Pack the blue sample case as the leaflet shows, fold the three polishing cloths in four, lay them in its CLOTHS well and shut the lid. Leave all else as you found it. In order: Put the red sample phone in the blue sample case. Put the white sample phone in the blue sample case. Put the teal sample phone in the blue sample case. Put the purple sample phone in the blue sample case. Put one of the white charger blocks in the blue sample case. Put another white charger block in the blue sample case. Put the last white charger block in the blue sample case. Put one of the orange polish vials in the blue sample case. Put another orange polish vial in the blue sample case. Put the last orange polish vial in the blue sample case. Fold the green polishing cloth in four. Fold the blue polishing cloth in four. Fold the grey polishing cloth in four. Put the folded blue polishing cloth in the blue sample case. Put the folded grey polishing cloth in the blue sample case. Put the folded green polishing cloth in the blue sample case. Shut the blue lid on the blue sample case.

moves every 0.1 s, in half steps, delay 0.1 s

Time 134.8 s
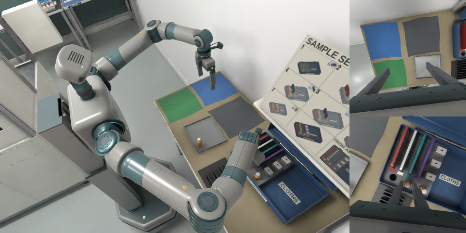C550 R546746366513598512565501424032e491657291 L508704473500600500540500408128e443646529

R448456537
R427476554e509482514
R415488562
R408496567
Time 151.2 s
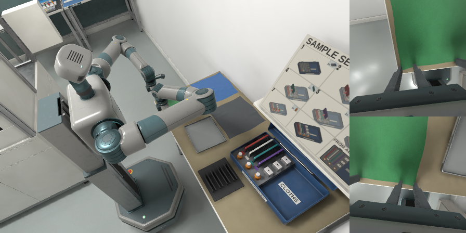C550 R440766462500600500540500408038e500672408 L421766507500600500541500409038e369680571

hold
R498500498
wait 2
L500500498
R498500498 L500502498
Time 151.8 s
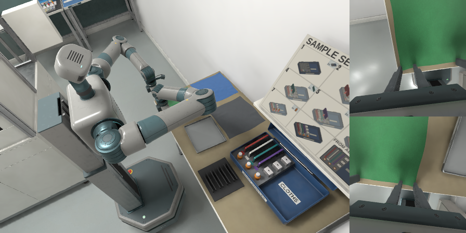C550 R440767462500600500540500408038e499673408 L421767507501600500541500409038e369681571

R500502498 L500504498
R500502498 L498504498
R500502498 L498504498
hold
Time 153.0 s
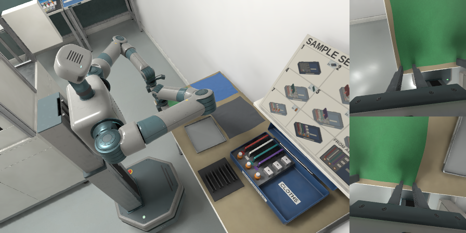C550 R440767462500600500540500408032e499673408 L421767507500600500541500409032e369681571

R496502504500500500493 L502504492500500500494
R496502506 L503502490
R496504506500500500494 L503502490500500500494
R496502506 L503502488
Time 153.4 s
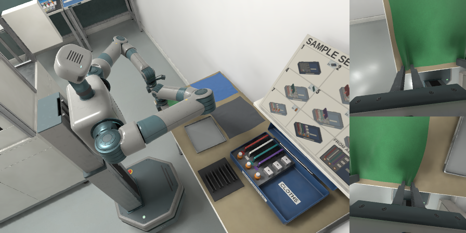C550 R440767463500600500540500408019e499673409 L421767506500600500541500409019e370682571

R496504506500500500496 L503504490500500500495
R496502506 L501504490
R496502506500500500495 L501504490500500500495
R496502506 L503502488
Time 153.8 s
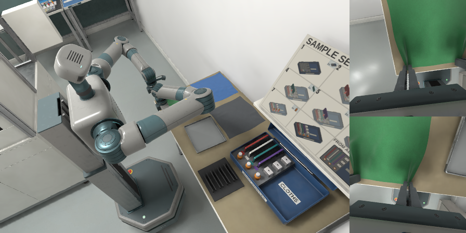C550 R439767465500600500540500408007e498673410 L422767505500600501541500409006e372682570

R496504504
L500504492
hold
R498502500
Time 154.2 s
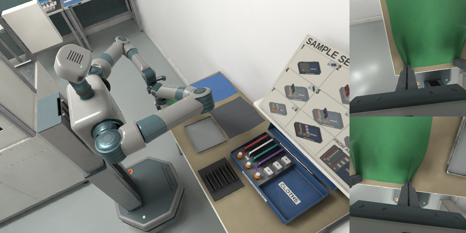C550 R439767466501600500540499408002e498673411 L422767504501600501541501409002e373683570

L498502494
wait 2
R500496500 L502496496
R504488500 L504488498
R510476503 L510476501
R516462505 L516462503
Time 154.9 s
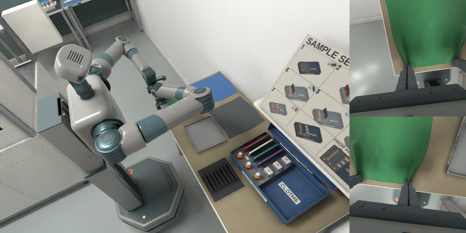C550 R439767466500600500540500408002e498673411 L423767504500600500541500409002e373682570

R522454507500498502500 L522452507500500502500
R527450511500500504500 L528448509500500504500
R535450514498500506500 L533450514498500506500
R539452516498500508500 L539452514496500508500
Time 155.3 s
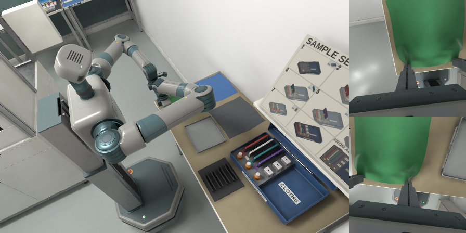C550 R443760467499600500541500409002e499668409 L426760505500600500541500409002e375679570

R541454516495500510500 L541456516495500510500
R543458516495500510500 L545458518495500510500
R545464516495500512500 L547462518495500512500
R547470518495500512500 L549468519495500512500
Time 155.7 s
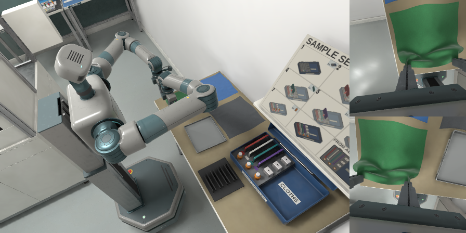C550 R450752471494600497541500409002e501665405 L433753509494600497541500409002e378674570

R547476518495500512500 L545474518495500512500
R541480516495500510500e502498496 L539480516495500510500e534488492
R531484514498500508500e500498498 L531484512498500508500e530484494
R522488509498500506500 L522488507e524492493
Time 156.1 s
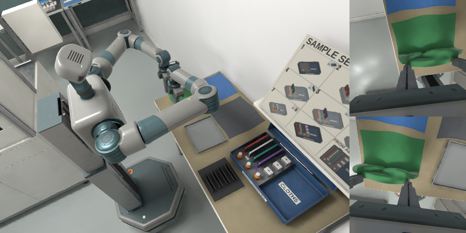C550 R458748474487599494541500409002e502664403 L441748512487599494541500409002e384672569

R512492503 L512492503e516498495
hold
L502496500500500500500
R500498498
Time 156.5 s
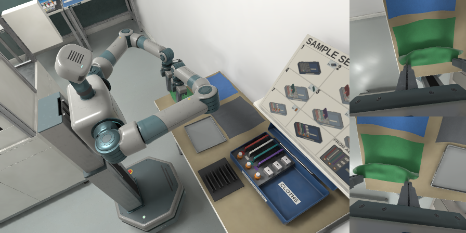C550 R461747475484598493541500409002e503664403 L444747513485599494541500409002e387671569

hold
hold
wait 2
R496498496 L496500496
R494498494 L494500494 B502501500
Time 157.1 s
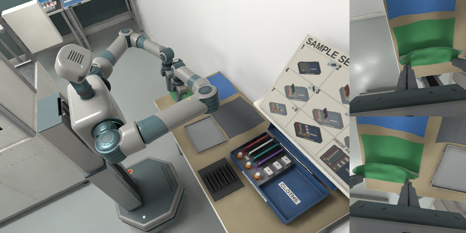C550 R461747475484598493541500409002e503664403 L444746513485599493541500409002e387670569

R490498492 L490498492 B505501500
R489500489 L489498489 B507502500
R487500487 L485498485500500502500 B508502500
R481498483 L481498483 B509503500
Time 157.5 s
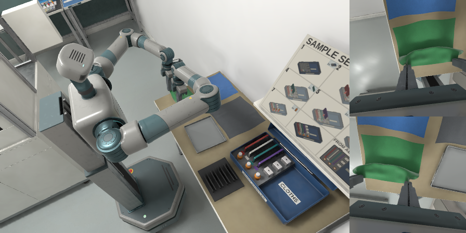C550 R461747476484598493541500409002e504664404 L445747514485599494541500409002e388671570

R477498479 L477498479 B511503500
R475498477 L475498479 B513503500
R473498477 L473498477 B514503500
R471498475 L471498475 B514504500
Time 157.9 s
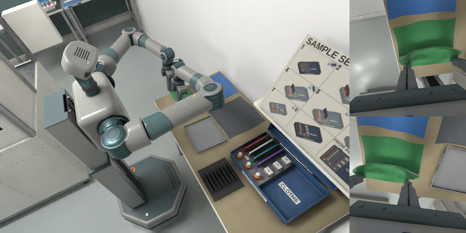C550 R462747476484599493541500409002e508664406 L445747514484599494541500409002e392671573

R469498474 L469498474 B514504500
R467498474 L467498472 B515504500
R467498472 L467498472 B515504500
R469498472 L469498472 B515505499
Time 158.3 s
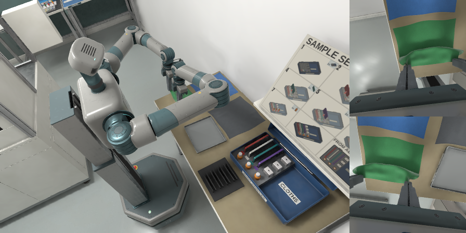C550 R462746476484599493541500409002e514664409 L445747514485599494541500409002e396672577

R469498472e500496496 L469498472 B515504499
R469498474e500496500 L469498474 B515504500
R471498475e500498500 L471498475 B513504500
R473498477e502500496 L473498477 B512503500
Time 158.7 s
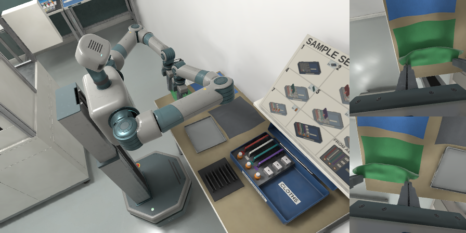C550 R462747476484599493541500409002e520663412 L446747514484599494541501409002e401672582

R475498479 L475498479 B511503500
R479498481 L479498481 B509503500
R483498485 L483498485 B507502500
R485498487 L485498487 B506501500
